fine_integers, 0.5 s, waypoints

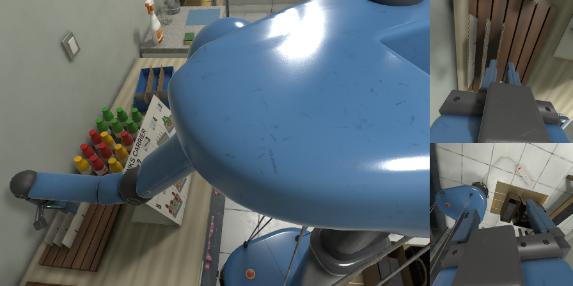R 320 -494 929, 0 0 -100, 0 -100 0, 94. L 345 719 926, 15 -8 -99, -44 -90 0, 21. Base. Camera -261 347 1761, 62 -17 -76, -34 -94 -7
32045,-49439,92920,31410,3,-19,9400,34529,71913,92587,30092,-7034,2501,2128,0,0,0

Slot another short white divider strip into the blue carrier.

32046,-49437,92924,31407,3,-18,9400,34373,72834,88049,30045,-7379,2439,2129,-4,0,2
